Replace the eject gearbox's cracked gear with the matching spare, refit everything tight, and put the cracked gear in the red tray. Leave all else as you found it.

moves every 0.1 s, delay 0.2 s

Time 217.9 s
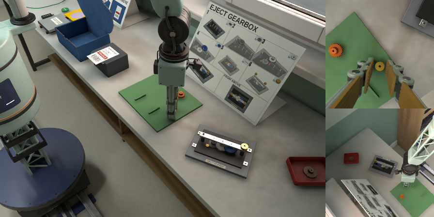C546 R507680423500600500486500401029e465485429

hold
hold
hold
R500500500500500500493
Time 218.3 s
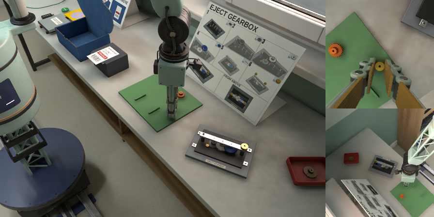C546 R508680423500600500486500401021e466485429

R500500500500500500504
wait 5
R500493500
R500485499500498500500
R500478499500491500500
R501476498500482500500
R502477497500474501500
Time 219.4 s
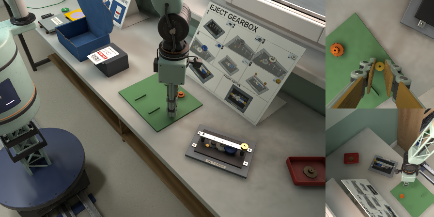C546 R507676423500600500489500401021e462481429

R503479496500468501500
R505482494500466501500
R507482492500466500500
R510484489500466500500
